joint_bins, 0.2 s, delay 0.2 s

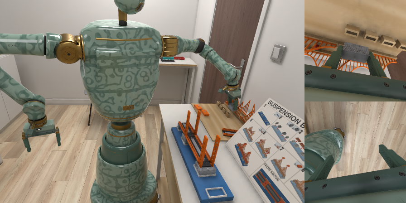R joints -6 101 -58 138 41 -47 85, 152 -398 791, 0 0 -100, 0 -100 0, 110. L joints 103 118 -120 104 85 -71 -91, 210 662 857, 7 25 -97, -96 27 0, 58. Torso joints 325. Base. Camera 965 -249 1376, -81 38 -44, 40 92 5

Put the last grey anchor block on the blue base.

128 128 128 128 127 128 128 255 126 129 133 131 130 124 128 125 128 128 128 128
